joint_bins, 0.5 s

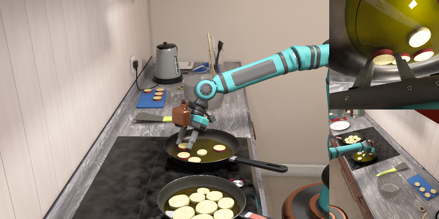R joints 12 4 100 25 49 -48, 793 -88 34, 52 21 -83, -39 92 0, 46. Camera 1311 1169 717, -31 -88 -37, -93 35 -5

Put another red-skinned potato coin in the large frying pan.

128 129 131 130 125 126 103
